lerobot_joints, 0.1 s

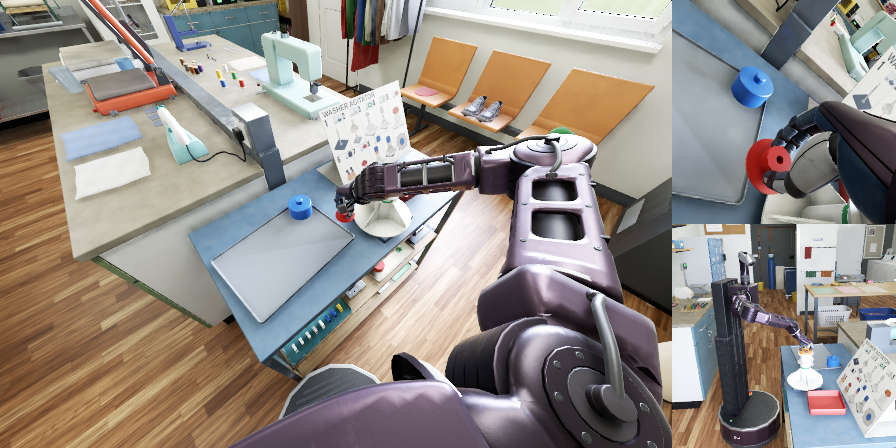R joints 93 58 -116 110 46 -46 66, 518 -214 932, 1 0 -100, 99 13 0, 22, tips 12 20 104, 21 54 106, 5 55 105, -8 33 49, -18 33 44. Torso joints 706. Base. Head -22 51. Camera 122 -30 1421, 58 -23 -78, -37 -93 0
{"j1.pos": 92.8, "j2.pos": 58.3, "j3.pos": -116.0, "j4.pos": 110.0, "j5.pos": 45.8, "j6.pos": -45.7, "j7.pos": 66.4, "grip.pos": 28, "thumb_x.pos": 12.4, "thumb_y.pos": 20.0, "thumb_z.pos": 104.3, "index_x.pos": 20.9, "index_y.pos": 54.4, "index_z.pos": 105.7, "middle_x.pos": 5.3, "middle_y.pos": 55.1, "middle_z.pos": 105.0, "ring_x.pos": -7.9, "ring_y.pos": 33.4, "ring_z.pos": 49.2, "little_x.pos": -17.8, "little_y.pos": 33.3, "little_z.pos": 44.4, "t1.pos": 705.9, "forward.pos": 0.0, "left.pos": 0.0, "turn_left.pos": 0.0, "pan.pos": -21.5, "tilt.pos": 51.5}

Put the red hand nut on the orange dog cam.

{"j1.pos": 103.0, "j2.pos": 64.6, "j3.pos": -116.3, "j4.pos": 108.1, "j5.pos": 64.1, "j6.pos": -44.8, "j7.pos": 45.5, "grip.pos": 9, "thumb_x.pos": 14.3, "thumb_y.pos": 38.0, "thumb_z.pos": 99.2, "index_x.pos": 18.9, "index_y.pos": 43.5, "index_z.pos": 102.7, "middle_x.pos": 5.2, "middle_y.pos": 47.3, "middle_z.pos": 101.9, "ring_x.pos": -7.9, "ring_y.pos": 34.4, "ring_z.pos": 48.2, "little_x.pos": -17.7, "little_y.pos": 34.3, "little_z.pos": 43.1, "t1.pos": 705.9, "forward.pos": 0.0, "left.pos": 0.1, "turn_left.pos": 0.0, "pan.pos": -21.5, "tilt.pos": 51.5}
